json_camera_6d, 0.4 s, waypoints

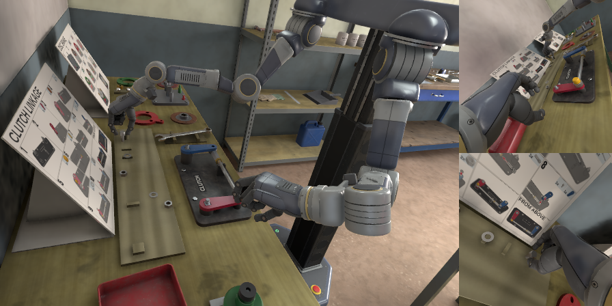R -369 -74 964, -15 84 51, -93 6 -37, 11, tips 15 29 124, 16 67 125, 6 43 74, -10 40 66, -21 39 59. L 45 115 601, -51 56 65, 66 74 -13, 40, tips 15 -19 124, 24 -74 125, 6 -75 125, -10 -40 66, -22 -40 59. Base. Camera 527, 15 -85 -51
{"right": {"position": [-0.369, -0.074, 0.964], "rotation": [0.344, 0.532, -0.774, -0.927, 0.059, -0.371], "gripper": 0.011, "thumb": [0.015, 0.029, 0.124], "index": [0.016, 0.067, 0.125], "middle": [0.006, 0.043, 0.074], "ring": [-0.010, 0.040, 0.066], "little": [-0.021, 0.039, 0.059]}, "left": {"position": [0.045, 0.115, 0.601], "rotation": [0.556, -0.363, 0.748, 0.657, 0.743, -0.128], "gripper": 0.040, "thumb": [0.015, -0.019, 0.124], "index": [0.024, -0.074, 0.125], "middle": [0.006, -0.075, 0.125], "ring": [-0.010, -0.040, 0.066], "little": [-0.022, -0.040, 0.059]}, "base": [0.000, 0.000, 0.000]}

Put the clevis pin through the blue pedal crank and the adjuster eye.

{"right": {"position": [-0.370, -0.074, 0.964], "rotation": [0.333, 0.537, -0.775, -0.931, 0.056, -0.361], "gripper": 0.003, "thumb": [0.015, 0.036, 0.125], "index": [0.016, 0.062, 0.125], "middle": [0.006, 0.043, 0.074], "ring": [-0.010, 0.040, 0.066], "little": [-0.021, 0.040, 0.059]}, "left": {"position": [0.044, 0.115, 0.600], "rotation": [0.556, -0.363, 0.748, 0.657, 0.743, -0.127], "gripper": 0.041, "thumb": [0.015, -0.020, 0.124], "index": [0.024, -0.074, 0.125], "middle": [0.006, -0.076, 0.125], "ring": [-0.010, -0.040, 0.066], "little": [-0.021, -0.040, 0.059]}, "base": [0.000, 0.000, 0.000]}
